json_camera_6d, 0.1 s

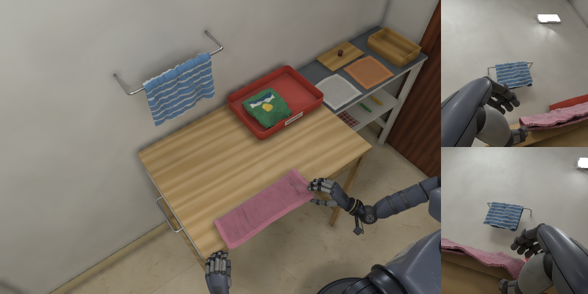R 359 185 1397, -89 -1 47, -28 -79 -55, 52, tips 15 13 124, 21 80 125, 4 80 126, -13 81 122, -27 83 109. L 21 390 1252, 18 -60 78, 29 79 54, 35, tips 15 -22 124, 21 -72 125, 4 -72 126, -13 -72 122, -28 -74 109. Base. Camera 2099, -8 -58 -81
{"right": {"position": [0.359, 0.185, 1.397], "rotation": [-0.370, 0.614, -0.697, -0.282, -0.789, -0.546], "gripper": 0.052, "thumb": [0.015, 0.013, 0.124], "index": [0.021, 0.080, 0.125], "middle": [0.004, 0.080, 0.126], "ring": [-0.013, 0.081, 0.122], "little": [-0.027, 0.083, 0.109]}, "left": {"position": [0.021, 0.390, 1.252], "rotation": [0.940, -0.127, -0.315, 0.288, 0.789, 0.542], "gripper": 0.035, "thumb": [0.015, -0.022, 0.124], "index": [0.021, -0.072, 0.125], "middle": [0.004, -0.072, 0.126], "ring": [-0.013, -0.072, 0.122], "little": [-0.028, -0.074, 0.109]}, "base": [0.000, 0.000, 0.000]}

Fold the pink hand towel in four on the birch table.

{"right": {"position": [0.358, 0.183, 1.396], "rotation": [-0.370, 0.614, -0.697, -0.282, -0.789, -0.546], "gripper": 0.032, "thumb": [0.016, 0.033, 0.121], "index": [0.021, 0.070, 0.124], "middle": [0.004, 0.074, 0.125], "ring": [-0.013, 0.076, 0.122], "little": [-0.027, 0.078, 0.109]}, "left": {"position": [0.021, 0.390, 1.252], "rotation": [0.941, -0.127, -0.315, 0.288, 0.789, 0.542], "gripper": 0.035, "thumb": [0.015, -0.022, 0.124], "index": [0.021, -0.071, 0.125], "middle": [0.004, -0.072, 0.126], "ring": [-0.013, -0.073, 0.122], "little": [-0.028, -0.075, 0.109]}, "base": [0.000, 0.000, 0.000]}
